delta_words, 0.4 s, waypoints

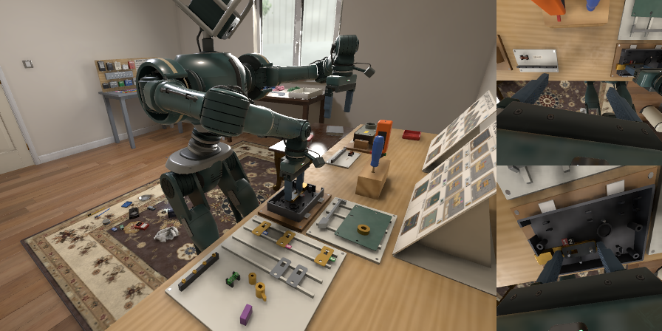R 134 425 710, -1 100 0, -61 0 -79, 65. L 307 209 883, -1 100 1, -77 0 -64, 110. Base. Camera 454, -1 42 91, 100 3 0

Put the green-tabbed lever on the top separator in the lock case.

R up 15 B500500500
